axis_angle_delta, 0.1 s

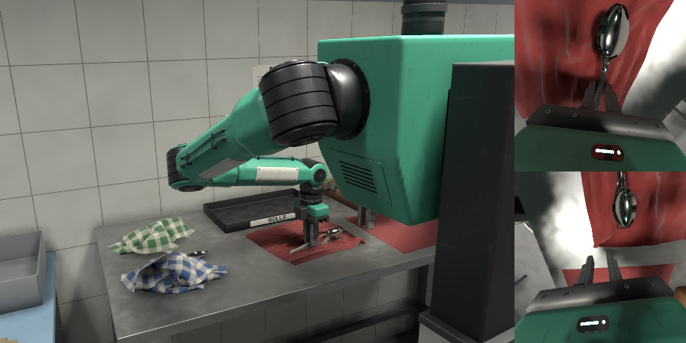R 394 -213 62, -1 5 -100, 100 0 -1, 24. L 449 -52 25, 1 -1 -100, -100 -1 -1, 18. Base. Camera -508 642 567, 85 -46 -27, -48 -87 -3

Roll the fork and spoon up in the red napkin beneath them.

left position: 0.0 0.1 1.0; rotation: 0.45 -0.90 0.02 0.1; gripper: 2.4
